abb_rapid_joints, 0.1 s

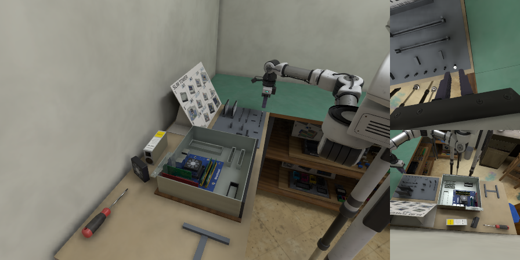R joints 84 100 -93 80 -80 89 -25, 671 -407 64, 0 0 -100, 37 -93 0, 19. Torso joints 556. Base. Camera 228 666 623, 56 -61 -56, -73 -68 0
MoveAbsJ [83.7,99.7,-92.8,80.4,-80.1,89.0,-25.4], vmax, fine, tool0;
g_MoveTo 18.6;
Set_torso [556.4];
Set_base [0.0,0.0,0.0];

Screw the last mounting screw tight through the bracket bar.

MoveAbsJ [83.7,98.9,-93.4,80.6,-80.7,88.2,-25.5], vmax, fine, tool0;
Set_base [-0.1,-0.1,0.0];
